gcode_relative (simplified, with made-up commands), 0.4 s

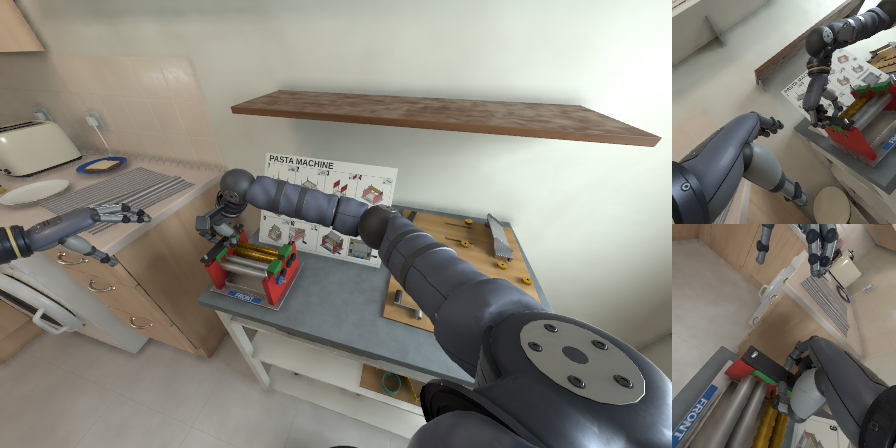R 663 -36 114, 3 -3 -100, 77 64 0, 9, tips 17 30 107, 18 63 107, 7 44 64, -10 43 57, -22 41 52. L 703 140 194, 19 -54 -82, -27 78 -57, 96, tips 15 12 123, 21 -106 124, 4 -106 125, -13 -107 122, -28 -104 102. Base. Head -33 39. Camera 122 -47 546, 65 -43 -63, -55 -84 0

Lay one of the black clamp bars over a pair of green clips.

T1 G91 G1 X0.3 Y-1.4 Z-2.2 A0.0 B0.0 C0.0 S0.0
